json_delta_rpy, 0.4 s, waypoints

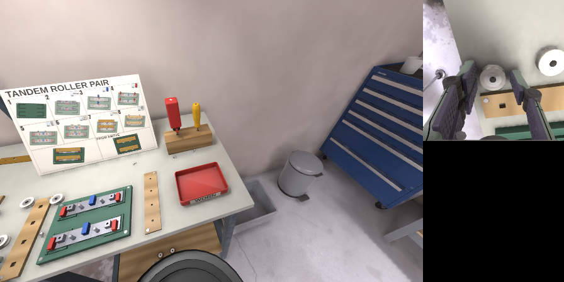R 453 454 20, -1 0 -100, 99 -16 -1, 45. Base. Head -18 43. Camera 235 -26 486, 70 -23 -68, -31 -95 0

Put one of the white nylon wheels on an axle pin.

{"arm": {"position": {"x": 0.0, "y": -0.4, "z": -0.4}, "rotation": {"roll": 0.1, "pitch": 0.0, "yaw": 0.0}, "grip": 0.20}}
